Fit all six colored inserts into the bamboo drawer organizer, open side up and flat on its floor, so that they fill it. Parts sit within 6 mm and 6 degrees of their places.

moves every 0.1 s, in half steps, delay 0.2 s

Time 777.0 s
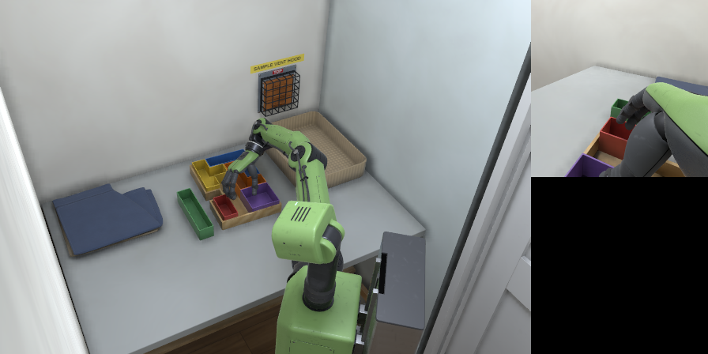C540 R487799587506585448416476451068t514506624i521589626m504589625r487589622e536748566

R452536475504510517500
R473550485505508510500
R490548494504506506500
R493530495504504501500
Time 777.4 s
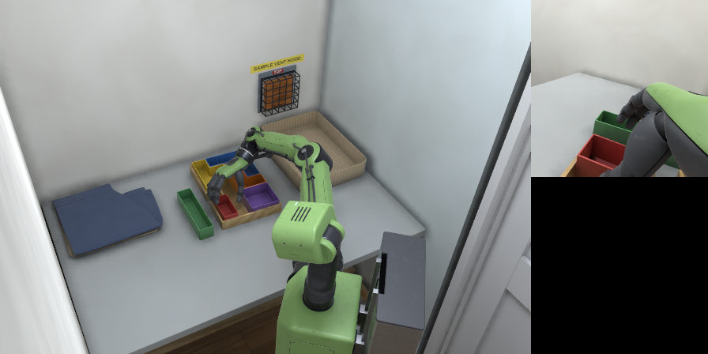C540 R475803581492585449417466457070t515505624i521589626m504589625r487589622e540749566

R491510496
R489500496504500501500
R489500496
R491500495502500501500
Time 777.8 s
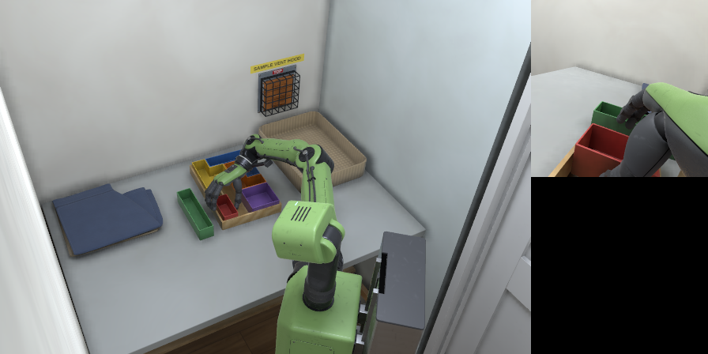C540 R474808580489586451416466458070t515505624i521589626m504589625r487589622e541751567

R491500495
hold
Rt501500500
hold
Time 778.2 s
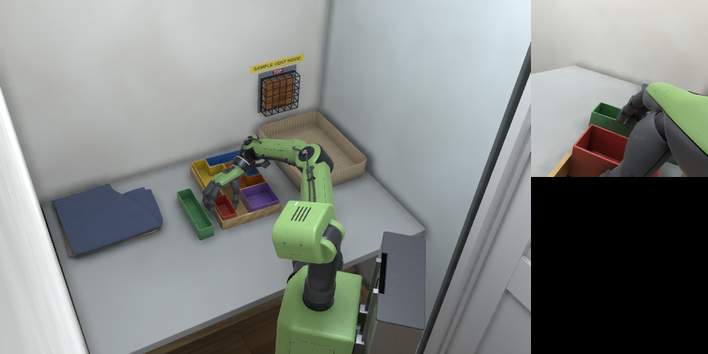C540 R472808579489587452416466457070t515504624i521589626m504589625r487589622e541750567

hold
R509498505498500499500
R515494510496500499500
R517478511494500500500t500501500
R512458509494498500500t500505500i500497500m500496500r501496500
R502452505496498499500t500513500i500489500m500488500r501488500
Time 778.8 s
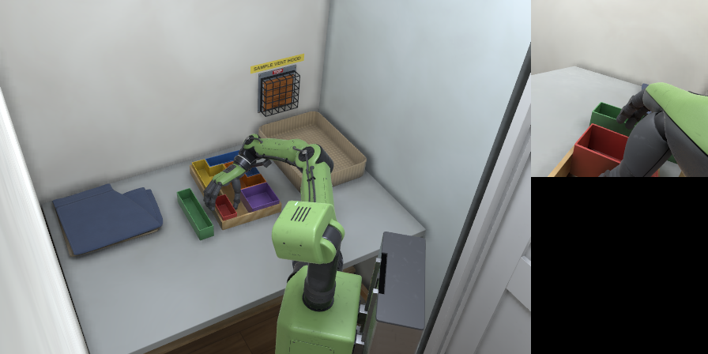C540 R473807580489587451416466458070t515504624i521589626m504589625r487589622e541750567

R490456503501498496500t500512500i500489500m500488500r500488500
R469472509517498494500t500511500i500489500m500488500r500488500
R446486518534498490500t500493500i500506500m500507500r500507500
R433502519543498489500t500487500i500512500m500513500r500513500
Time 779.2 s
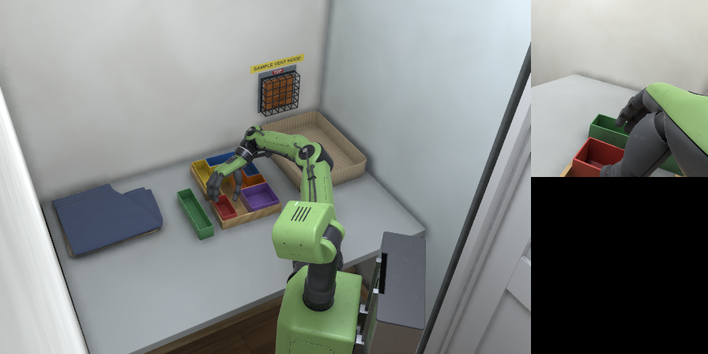C540 R474800582490585448416465458055t515512624i521582626m504581625r488582622e540748566

R433510519543498489500t500503500i500493500m500495500r500494500
R444514517535498492500t500512500i500490500r500488500
R458512514526498495500i500491499
R477506508516500498500t500512500i500492499m500493500r500494499
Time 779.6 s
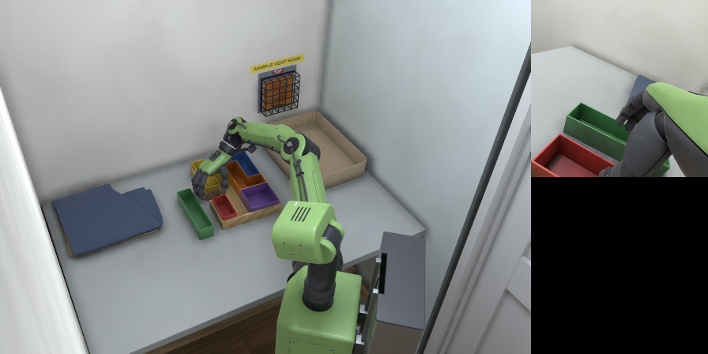C540 R462799586498596473415484450060t515509625i521584626m504584625r488584622e528737563

R492502505506500500500t500503500m500495500r500494499
R499500502t500503500i500495500m500495500r500494500
Rm500499500
Rt500510498i500496499m500498499
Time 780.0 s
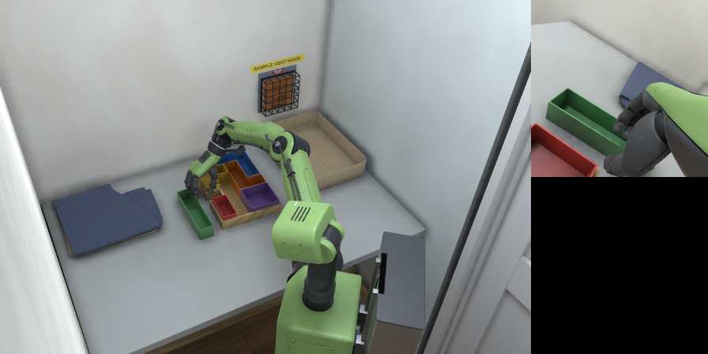C540 R457800589501599486415493448029t515525625i521569625m504569625r488569621e522735562

Rt500503500i500497500m500498500
Rt500508498i500496499m500497499 B500500505
Rt500498501i500500501m500499501 B500500518
B500500533
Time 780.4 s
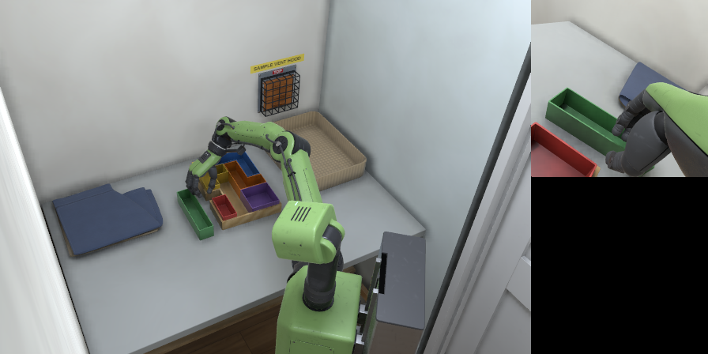C540 R457800589500599486415493448022t515530624i521566625m504567625r488566622e522735562

R495500496 B500500539
B500500531
hold
R506500502
